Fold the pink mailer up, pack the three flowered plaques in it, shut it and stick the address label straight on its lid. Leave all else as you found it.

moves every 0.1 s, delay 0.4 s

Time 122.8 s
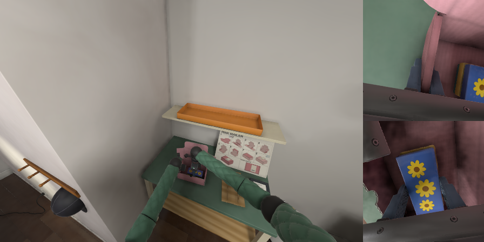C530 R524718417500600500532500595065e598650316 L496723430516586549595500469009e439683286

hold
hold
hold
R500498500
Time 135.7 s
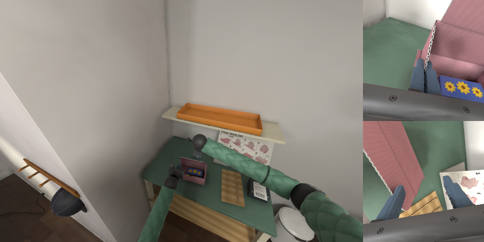C530 R528664417513588545537453580068e622630319 L495700423528526592596499472002e437692252

hold
hold
hold
hold
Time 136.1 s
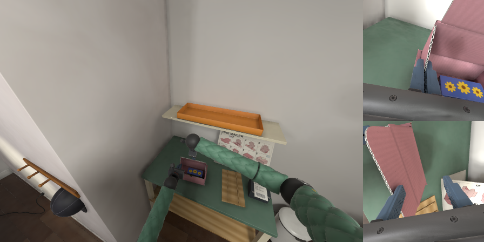C530 R522666417515589543528455585068e617630323 L495700422528526592596499471002e437692252

hold
L499499500
R499498499 L499499500500500499500
hold
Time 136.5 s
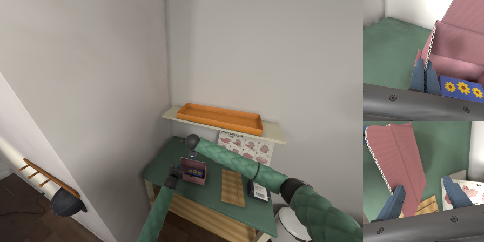C530 R522667417515589543528455585068e617630323 L495700422528526592596499471002e437692252

hold
R496505491e499501500
R494513484
R494520483
R495524486
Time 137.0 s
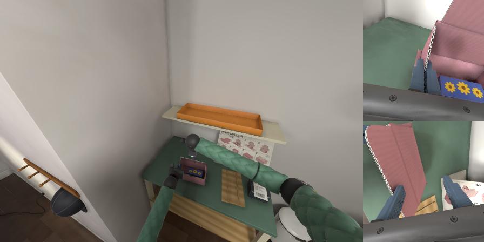C530 R522666417515589543528455585068e617630323 L495700422529526592596498471002e437692252

R497528492
R499529498
R501525504
R502521506
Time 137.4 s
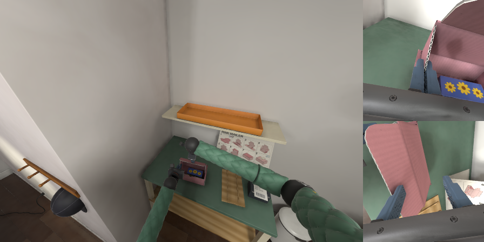C530 R521671413515589543528454584068e618632321 L495700422529525592596498471002e437692252

R501512504
hold
R499494496
R497487492 L499498499
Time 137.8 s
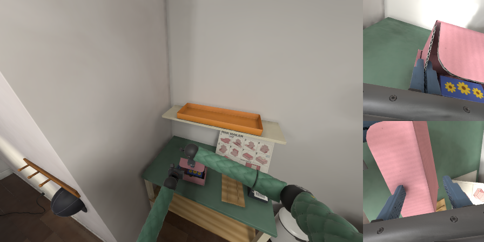C530 R520682413515589543529455584068e617636319 L495700422529525592596498471002e436692252

R497481491
R498481493
R498487496 L498498499
L497498499500500500511
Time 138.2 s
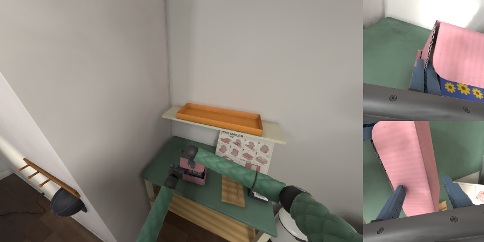C530 R521684413515589543528455585068e616636318 L495700422529526592596498471002e437692252

R498498499
hold
hold
L499498496
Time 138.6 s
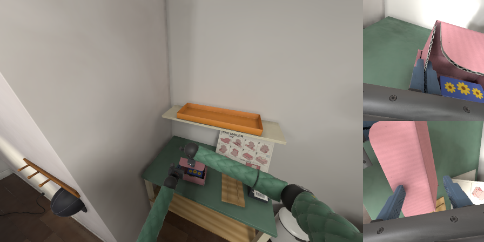C530 R520678411515589543528455585068e617635319 L495700422529526592596498471002e437692252

L493493479
L487489464500501500487
L484490471500504500500
L484494490499508501500
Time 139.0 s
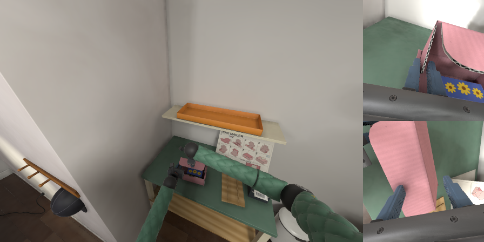C530 R520677411515589543528455585068e617635319 L495700422529526592596498471013e436692252

L483497501498511502500
L484500504498511502500
L495504513498512502500
L507509523497512502500
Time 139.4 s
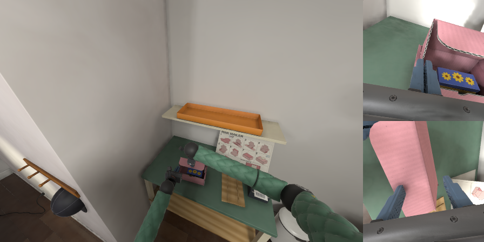C530 R520677411515589543528455585068e617635319 L490697412531527591595498469000e428693244

L512510529497512502500
L513511528497512502500
L507506518
hold
